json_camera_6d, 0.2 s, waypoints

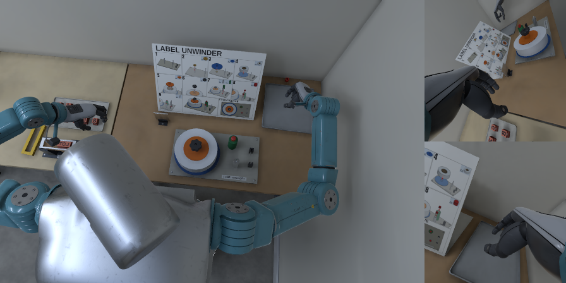R 292 -162 1040, -34 24 91, 21 -92 32, 17, tips 15 25 124, 15 70 126, 6 44 74. L -412 -65 943, -1 32 95, -81 56 -19, 43, tips 15 -18 124, 21 -76 126, 4 -75 126. Base. Camera 1077, 0 -32 -95
{"right": {"position": [0.292, -0.162, 1.040], "rotation": [-0.917, -0.298, -0.266, 0.208, -0.925, 0.318], "gripper": 0.017, "thumb": [0.015, 0.025, 0.124], "index": [0.015, 0.070, 0.126], "middle": [0.006, 0.044, 0.074]}, "left": {"position": [-0.412, -0.065, 0.943], "rotation": [0.591, 0.767, -0.250, -0.807, 0.559, -0.194], "gripper": 0.043, "thumb": [0.015, -0.018, 0.124], "index": [0.021, -0.076, 0.126], "middle": [0.004, -0.075, 0.126]}, "base": [0.000, 0.000, 0.000]}

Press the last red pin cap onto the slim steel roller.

{"right": {"position": [0.306, -0.185, 1.047], "rotation": [-0.859, -0.439, -0.264, 0.359, -0.884, 0.301], "gripper": 0.017, "thumb": [0.015, 0.025, 0.124], "index": [0.016, 0.070, 0.126], "middle": [0.006, 0.044, 0.075]}, "left": {"position": [-0.412, -0.065, 0.943], "rotation": [0.591, 0.767, -0.251, -0.807, 0.559, -0.193], "gripper": 0.042, "thumb": [0.015, -0.018, 0.124], "index": [0.021, -0.075, 0.126], "middle": [0.004, -0.076, 0.126]}, "base": [0.000, 0.000, 0.000]}
